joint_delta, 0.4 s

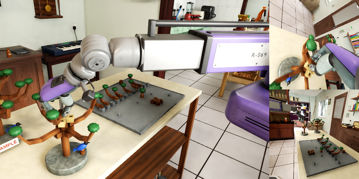R joints -67 89 128 -24 -54 6, 388 634 214, 30 -17 -94, 47 88 0, 7, tips 15 36 121, 23 58 122, 6 58 123, -8 28 64, -17 31 56. Torso joints 706. Base. Camera -132 765 531, 72 -55 -42, -59 -81 5

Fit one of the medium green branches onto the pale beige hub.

R510496498535518483493t502516493i499491497m500492496r500500498l500500501 B500500500
